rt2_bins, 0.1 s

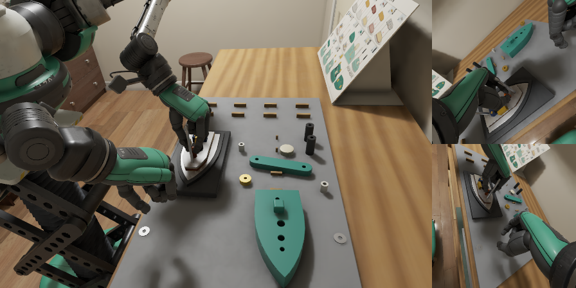R 426 -201 93, -1 0 -100, 67 74 0, 7, tips 15 31 124, 15 63 125, 7 43 74, -10 40 66, -22 40 59. L 446 -23 68, -2 -8 -100, -98 18 1, 0, tips 15 -37 124, 17 -54 125, 7 -44 64, -10 -42 57, -22 -42 52. Base. Camera 615 -492 442, -19 78 -60, 98 18 -9

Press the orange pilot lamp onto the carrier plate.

0 128 128 128 128 128 128 236 128 128 128 128 128 128 128 128 128 128 128 128 128 128 128 128 128 130 128 128 128 255 128 128 128 128 128 128 128 128 128 128 128 128 128 128 128 128 128 128
